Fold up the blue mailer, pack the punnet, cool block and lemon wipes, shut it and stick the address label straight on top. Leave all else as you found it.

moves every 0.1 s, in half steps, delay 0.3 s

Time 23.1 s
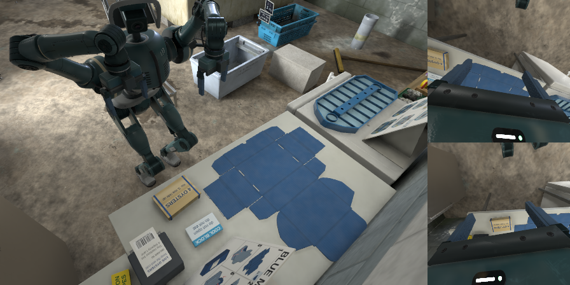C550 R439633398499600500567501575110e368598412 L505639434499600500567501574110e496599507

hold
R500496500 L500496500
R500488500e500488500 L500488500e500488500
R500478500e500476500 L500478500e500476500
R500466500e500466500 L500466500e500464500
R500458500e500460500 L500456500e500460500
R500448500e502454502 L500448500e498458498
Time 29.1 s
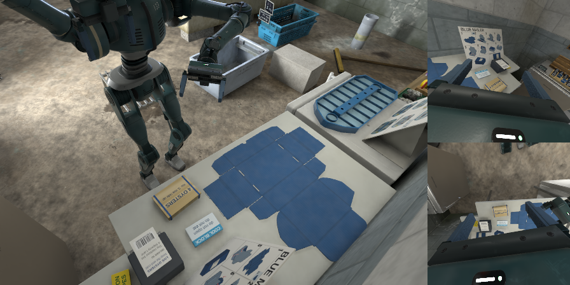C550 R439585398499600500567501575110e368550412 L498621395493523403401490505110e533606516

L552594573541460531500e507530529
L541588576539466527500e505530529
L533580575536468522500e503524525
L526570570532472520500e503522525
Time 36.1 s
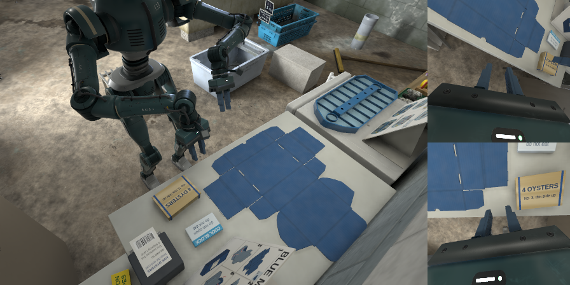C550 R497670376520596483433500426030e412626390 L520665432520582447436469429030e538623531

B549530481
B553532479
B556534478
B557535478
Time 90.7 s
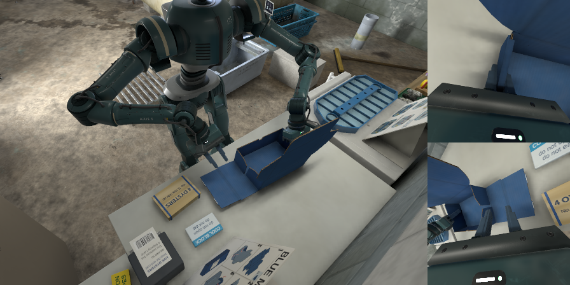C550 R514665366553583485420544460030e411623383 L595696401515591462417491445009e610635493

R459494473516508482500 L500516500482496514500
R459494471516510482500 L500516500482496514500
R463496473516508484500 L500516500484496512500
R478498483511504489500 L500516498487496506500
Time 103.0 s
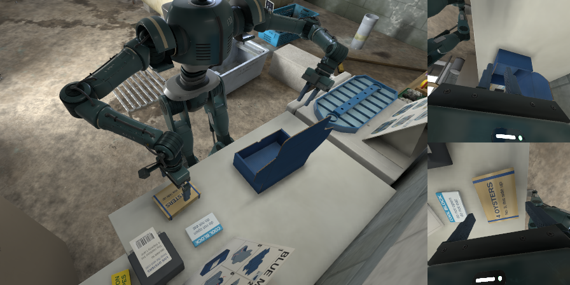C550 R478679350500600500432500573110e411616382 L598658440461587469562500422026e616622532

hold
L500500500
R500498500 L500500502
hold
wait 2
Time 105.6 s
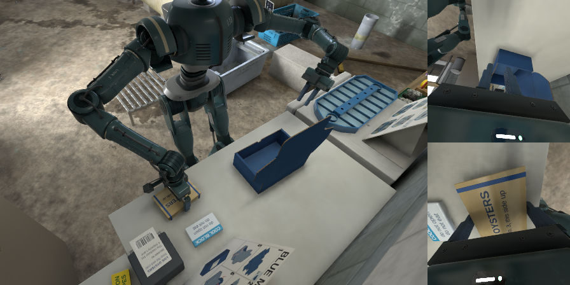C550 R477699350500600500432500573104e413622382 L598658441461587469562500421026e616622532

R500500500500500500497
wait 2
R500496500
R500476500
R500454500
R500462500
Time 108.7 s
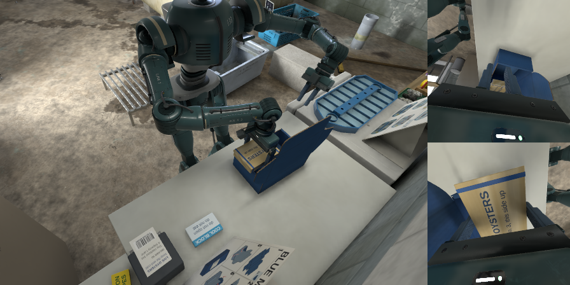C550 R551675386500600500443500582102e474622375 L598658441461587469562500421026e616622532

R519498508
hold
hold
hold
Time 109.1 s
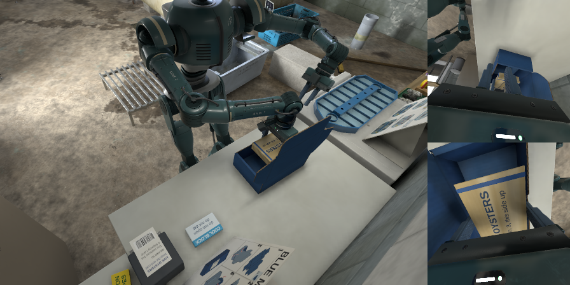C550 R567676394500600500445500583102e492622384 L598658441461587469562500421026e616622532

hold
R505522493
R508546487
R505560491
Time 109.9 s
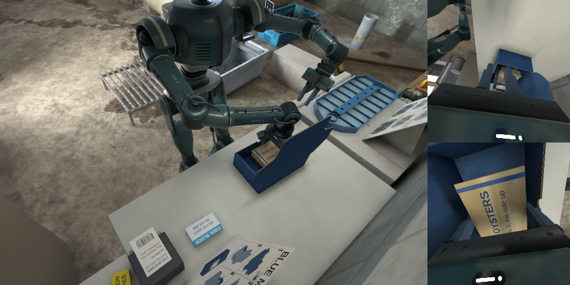C550 R568686392500600500444500583102e493626385 L598658441461587469562500421026e616622532

R500524500
R500508500
hold
hold
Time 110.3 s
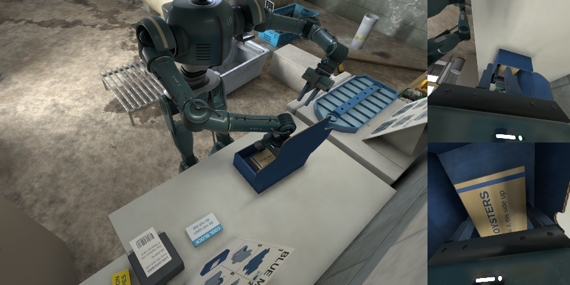C550 R568697392500600500444500583102e493631387 L598658441461587469562500421026e616622532

R500498500500500500508
hold
hold
hold
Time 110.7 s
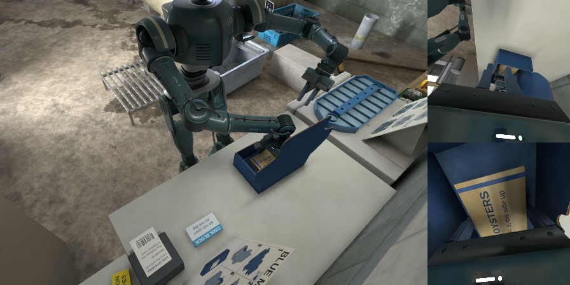C550 R568698392500600500444500583103e493632388 L598658441461587469562500421026e616622532

R500494500
R500460500
R498420500500502500475
R494400499
R483406494
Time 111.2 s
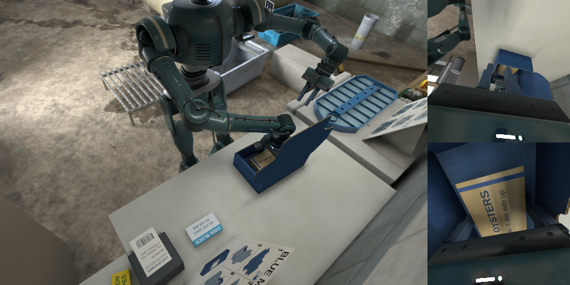C550 R568697392500600500444500583110e493632388 L598658441461587469562500421026e616622532

R449436474e452466464
R413470453e417484454
R392492444502500502500e395492453
R388498444e390498462
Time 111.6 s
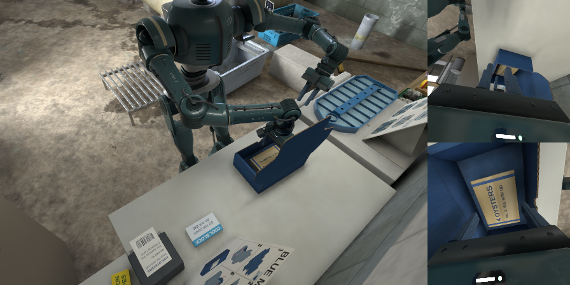C550 R566679391501600500445501584088e491624384 L598658441461587469562500421026e616622532

R388496444e385500472
R386498444e388494480
R388498444
R388498446502500500500
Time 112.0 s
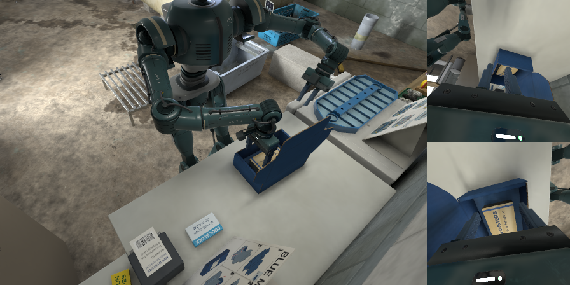C550 R546674380500600500445500584085e471621374 L598658441461587469562500421026e616622532

R387498450
R385498452
R385496454
R387496452
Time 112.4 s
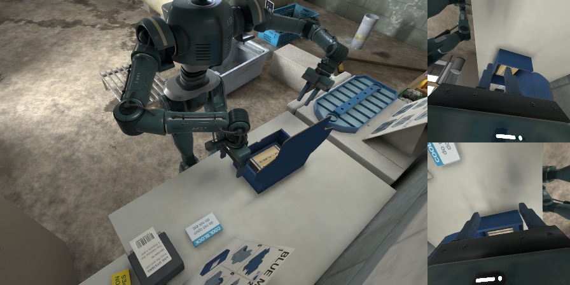C550 R521674368500600500445500583085e446620372 L598658441461587469562500421026e616622532

R399498437
R423500420
R479502407500498500500e517494492
R534506401e570500472
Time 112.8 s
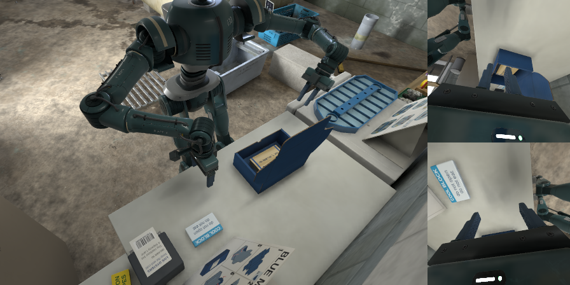C550 R497673358500600500445500583085e424618376 L598658441461587469562500421026e616622532

R564516407
R567530417
R555546430
R543556445
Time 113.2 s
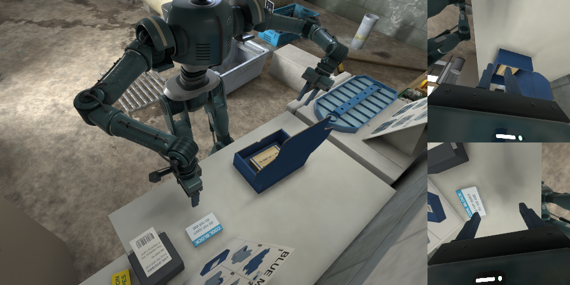C550 R490673339501600501444500583085e425617375 L598658441461587469562500421026e616622532

R526540469
hold
hold
hold
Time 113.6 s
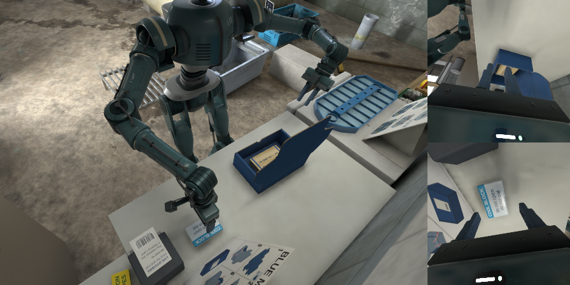C550 R501683324500600501444499583085e445621372 L598658441461587469562500421026e616622532

hold
hold
R500522500
R500544500
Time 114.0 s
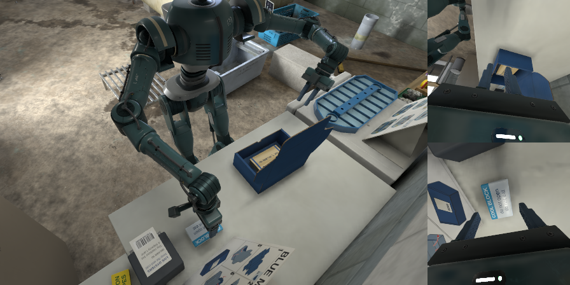C550 R503684322500600501444500583085e447622372 L598658441461587469562500421026e616622532

R500556500500502500500
R500552500
R500540500
R500526498
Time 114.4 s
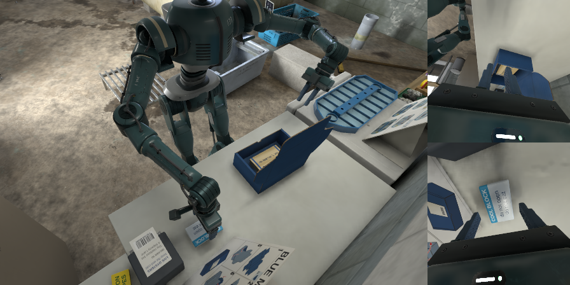C550 R503690322500600501444500583085e448624372 L598658441461587469562500421026e616622532

R500520500
R500520500
hold
R500504500
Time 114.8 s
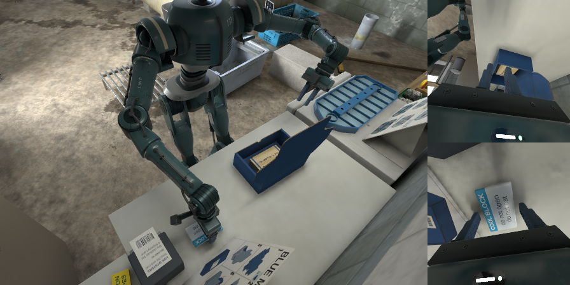C550 R503698322500600501445500583085e450628373 L598658441461587469562500421026e616622532

hold
R498500500500500500496
hold
R500500500
R500500500500500500496
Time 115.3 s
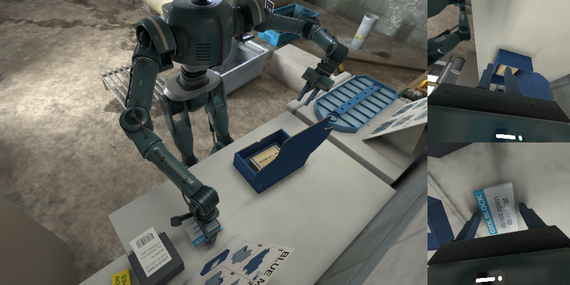C550 R503700322500600500445500583085e450629373 L598658441461587469562500421026e616622532

hold
R500500500500500500496
hold
R500500500500500500496
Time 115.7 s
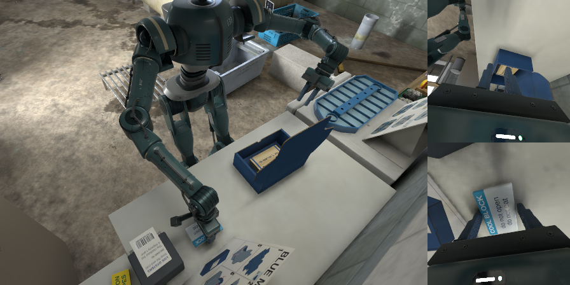C550 R503700322500600500445500583077e450629373 L598658441461587469562500421026e616622532

hold
R500500500500500500496
hold
hold
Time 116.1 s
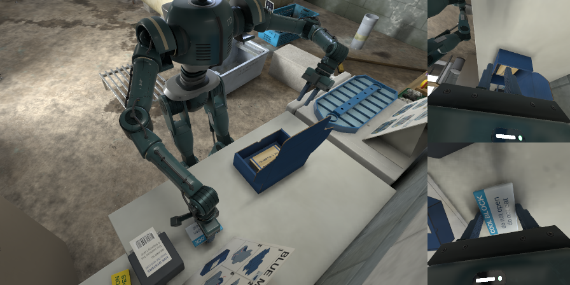C550 R503700322500600500445500583070e450629373 L598658441461587469562500421026e616622532

R500486500
R500464500e491478495
R500458500
R500476500
hold
R500498500
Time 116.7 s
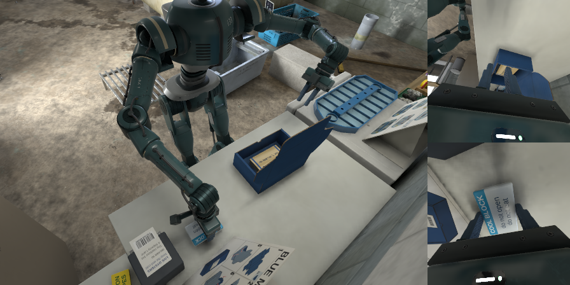C550 R502696322500600500445500583070e449627373 L598658441461587469562500421026e616622532

hold
hold
R500458500
R500418502
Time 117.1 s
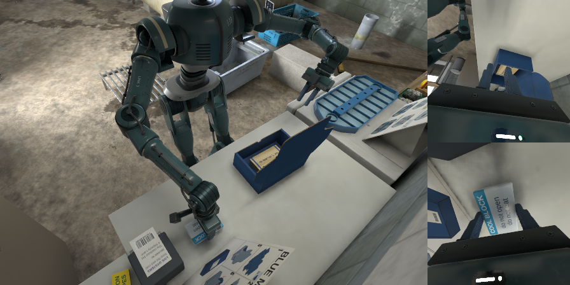C550 R503694322500600500445500583070e449625372 L598658441461587469562500421026e616622532

R493398509
R481412524
R460444549
R440476577e397484520
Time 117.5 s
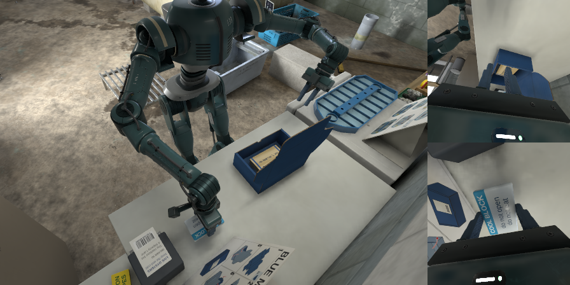C550 R502683323500600500445500583070e447622372 L598658441461587469562500421026e616622532

R432496594
R445500602
R488502601
R535502595
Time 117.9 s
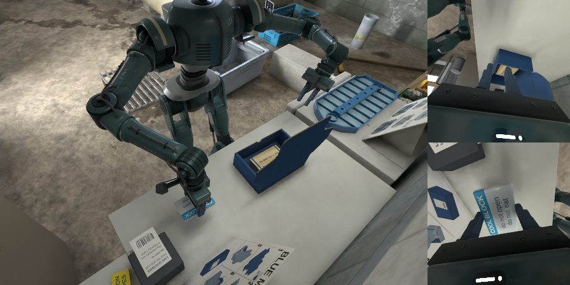C550 R493672335500600499445501583070e432617373 L598658441461587469562500421026e616622532

R575502578
R598502558
R607502547e594508473
R607502545
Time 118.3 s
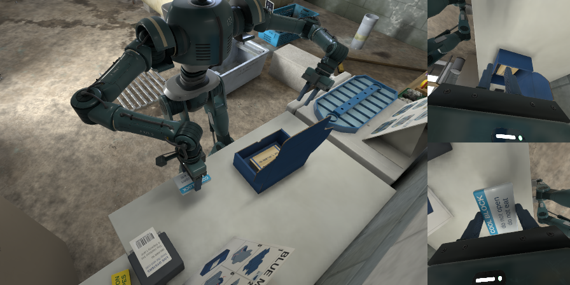C550 R493672355500600499445501583070e420616377 L598658441461587469562500421026e616622532

R605504545
R601506547500500500500
R599506548
R597506550
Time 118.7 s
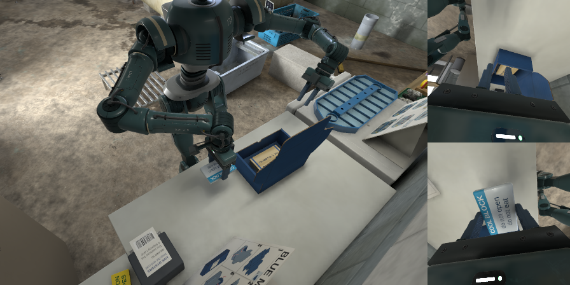C550 R516673366500600500445500583070e438619372 L598658441461587469562500421026e616622532

R594508552e595502512
R592508552
R592508552498500500500
R594508552
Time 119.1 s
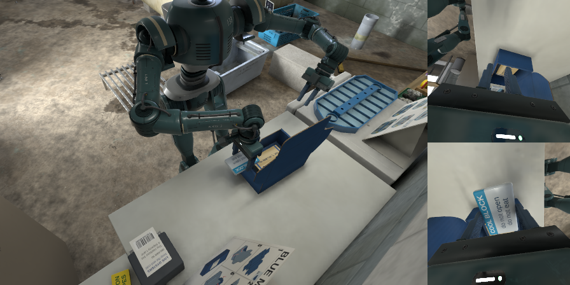C550 R537674376500600501445499583070e460622372 L598658441461587469562500421026e616622532

R594508554
R588508551
R555506531
R519502510
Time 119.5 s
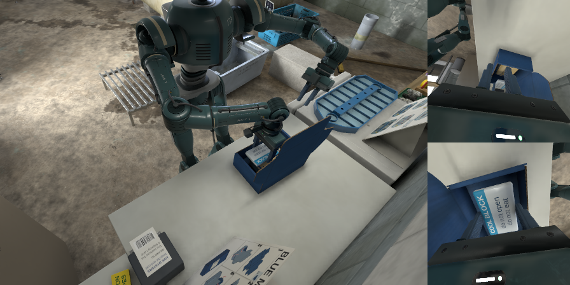C550 R557676388499600500445499584070e480622378 L598658441461587469562500421026e616622532

hold
hold
hold
hold
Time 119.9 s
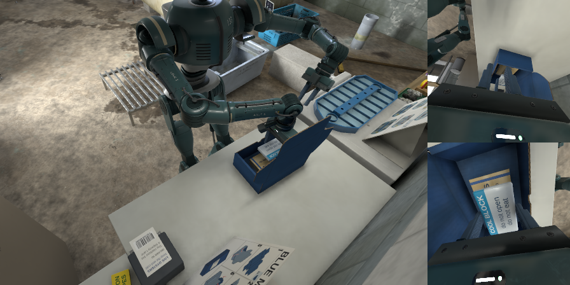C550 R567677394500600500445500584070e493623384 L598658441461587469562500421026e616622532

R501522492
R504546486
R503560488
R502558496e501522508
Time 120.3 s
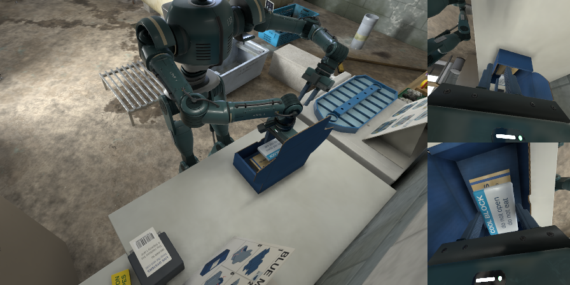C550 R567678393500600500445500583070e492623384 L598658441461587469562500421026e616622532

R500542500e501512504
R500524500
hold
R500502500
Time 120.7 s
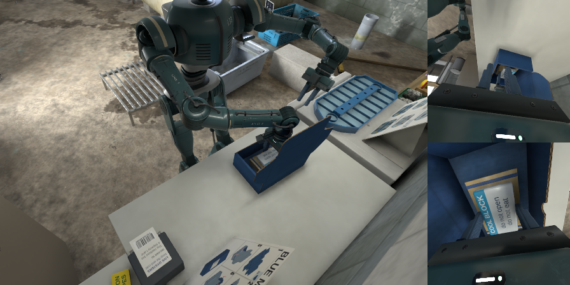C550 R567690392500600500445499583070e493628386 L598658441461587469562500421026e616622532

hold
hold
R500502500500500500512
hold
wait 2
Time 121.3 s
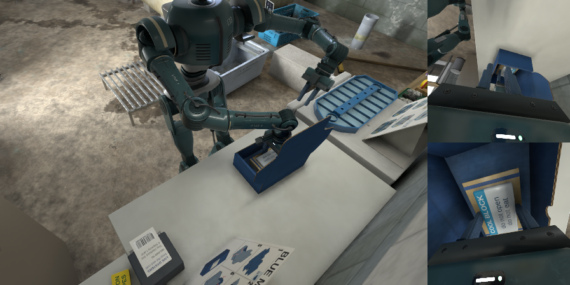C550 R567692392500600500445500584070e493629386 L598658441461587469562500421026e616622532

R500476500
R500436500
R480418496
R447432486
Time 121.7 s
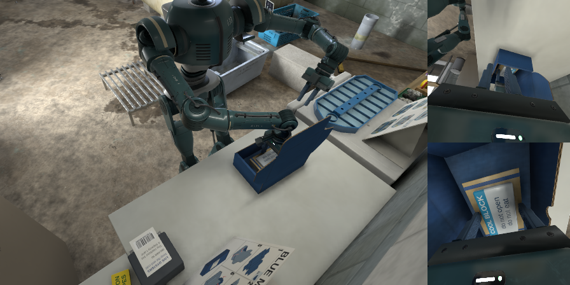C550 R567692392500600500445500584082e493629386 L598658441461587469562500421026e616622532

R417458474
R401476470
R395488469e394490461
R391492469
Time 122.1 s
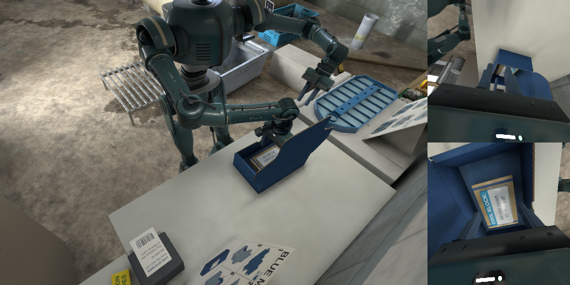C550 R563678390500600500445500583082e488623382 L598658441461587469562500421026e616622532

R393490469
R393490469
R391490469
R391492469
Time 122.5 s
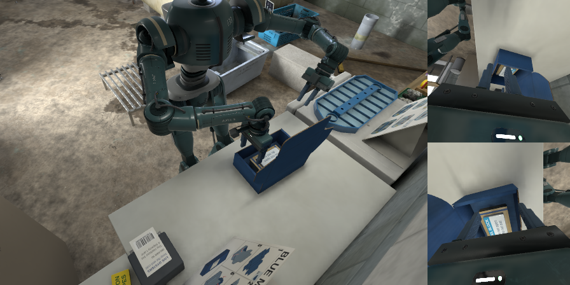C550 R541674383501600500445501583082e466621373 L598658441461587469562500421026e616623532

R416494476502500500500
R459496489
hold
hold
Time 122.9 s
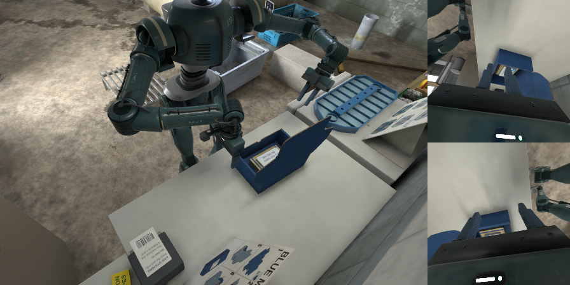C550 R517672376500600499445501583082e442620372 L598658441461587469562500421026e616622532

hold
B500498501
B500493504
B501486508
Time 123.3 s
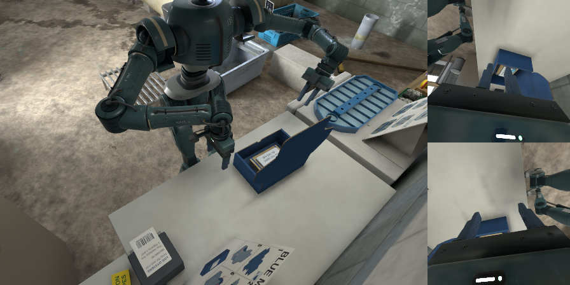C550 R512671375500600500445500583082e437619373 L598658441461587469562500421026e616622532

B502479512
B502473516
B502469518
B503467519
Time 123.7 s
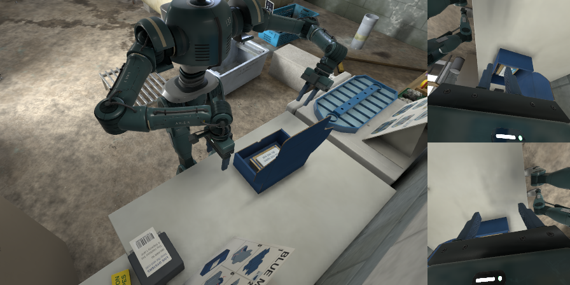C550 R512671374500600500444500583082e436619370 L597658440461587469562500422026e614622532

B503467519
B503469518
B502473516
B502478513
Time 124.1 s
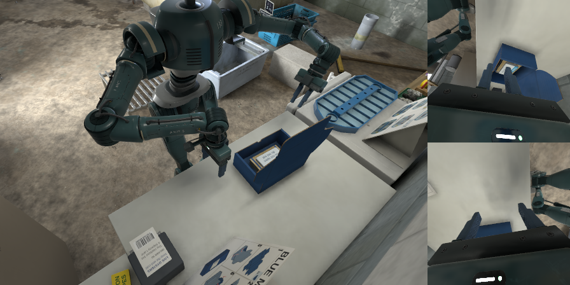C550 R508671366500600500440500580082e434619359 L590658437463587467566500425026e602622529

B501484510
B501491506
hold
hold
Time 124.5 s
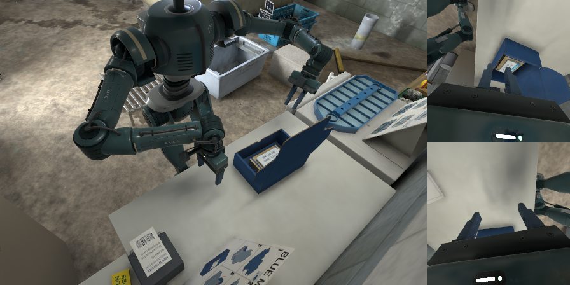C550 R506671359500600500436500577082e431619348 L583658434464587465570500429026e592622527

hold
hold
hold
R459500477500504500513
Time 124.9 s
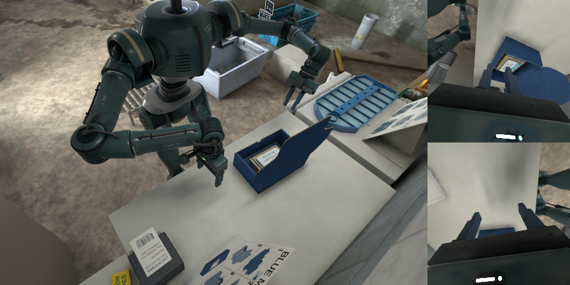C550 R505671358500600500435500576082e431619346 L583658433465587465571500429026e590622526

R417502454500510500500
R398502443500512500500
R398502443500512500500
R402502444500512500500
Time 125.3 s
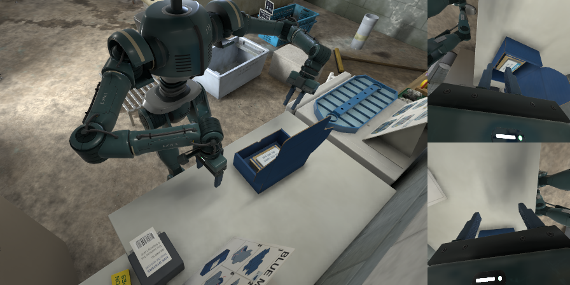C550 R502671356500600500436500577087e428619346 L583658433465587465571500429026e590622526

R402502444502512500500
R398502441500512500500
R400502443500510500500
R400502443500512500500
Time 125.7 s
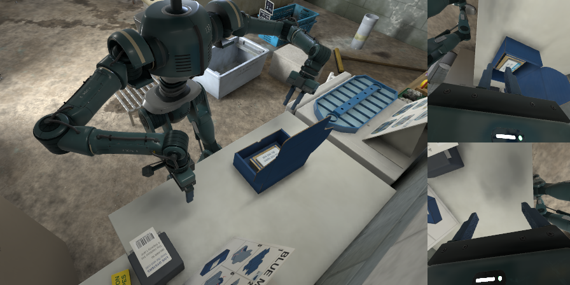C550 R481672344500600500443500582095e406616351 L583658433465587465571500429026e590622526

R402502444500512500500
R402502444500512500500
R402502442500512500500
R405502438500512502500
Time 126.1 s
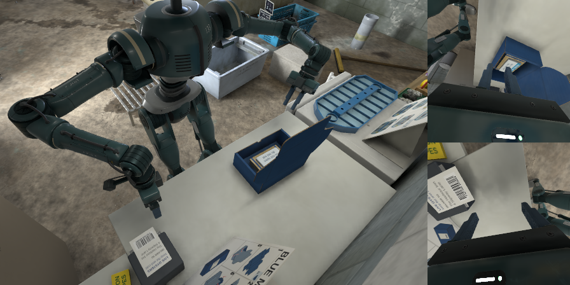C550 R459672331501600500450500587095e390611360 L583658433465587465571500429026e590622526

R412502431500510502500
R436504416500510500500
R467504403498510500500
R516506403
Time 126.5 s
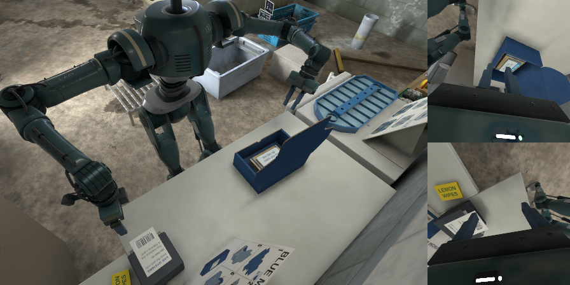C550 R438672318500600500458500591095e382608367 L582658433465587465571500429026e590622526

R553508410e586532438
R566520419e596526441
R559534429
R550548438498500502500
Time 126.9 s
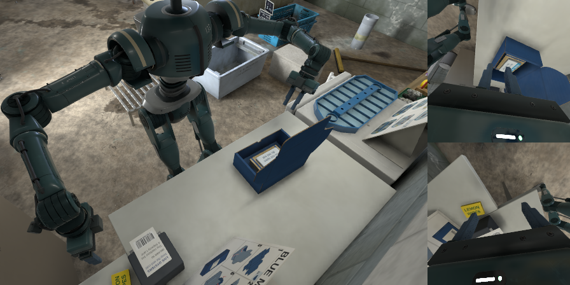C550 R431673299501600500464500593095e389611361 L582658433465587465571500429026e590622526

R540552451
R524536471
hold
hold
